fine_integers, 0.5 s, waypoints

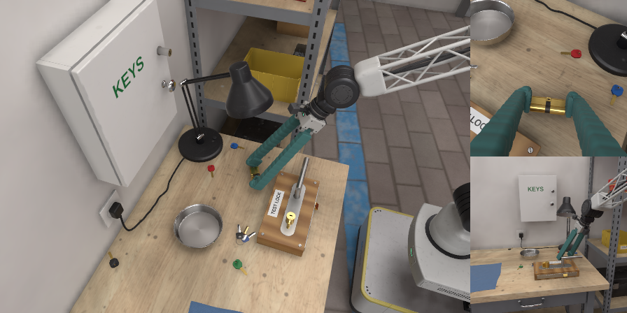R 853 219 41, 48 22 -85, 41 -91 0, 69. Camera 682 908 979, 21 -60 -77, -94 -33 -1
85329,21877,4091,-28480,-6181,-8099,6872

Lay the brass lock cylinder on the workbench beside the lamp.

85254,22009,3181,-28510,-6212,-8055,8398
